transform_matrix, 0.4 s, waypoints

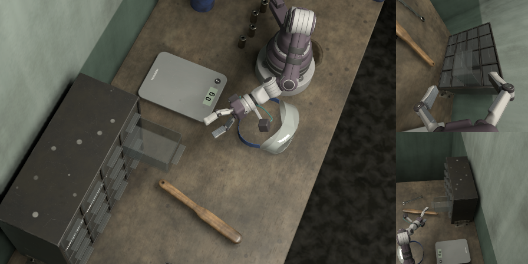R 332 194 212, 94 16 -29, 29 2 96, 92. Camera 675 831 1676, -19 -39 -90, -93 37 4
matrix: -0.156 0.290 0.944 0.332 0.988 0.025 0.155 0.194 0.022 0.957 -0.291 0.212; gripper: 0.092

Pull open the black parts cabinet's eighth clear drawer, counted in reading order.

done
